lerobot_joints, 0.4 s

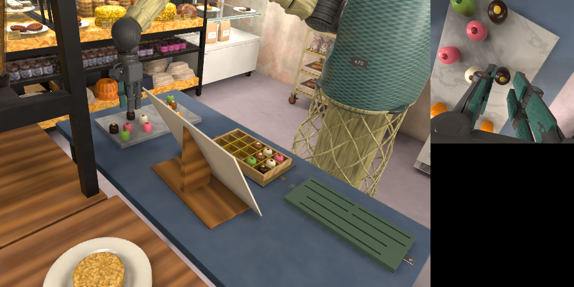R joints 121 50 33 80 -62 -63 15, 818 -532 75, 0 1 -100, -2 -100 -1, 28. Torso joints 659. Camera 1456 272 586, -69 -48 -54, -61 78 10
{"j1.pos": 120.7, "j2.pos": 50.1, "j3.pos": 32.9, "j4.pos": 80.5, "j5.pos": -62.3, "j6.pos": -63.1, "j7.pos": 15.1, "grip.pos": 25, "t1.pos": 659.1}

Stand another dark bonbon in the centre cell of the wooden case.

{"j1.pos": 120.5, "j2.pos": 49.9, "j3.pos": 32.7, "j4.pos": 80.4, "j5.pos": -62.5, "j6.pos": -62.6, "j7.pos": 15.3, "grip.pos": 25, "t1.pos": 659.1}
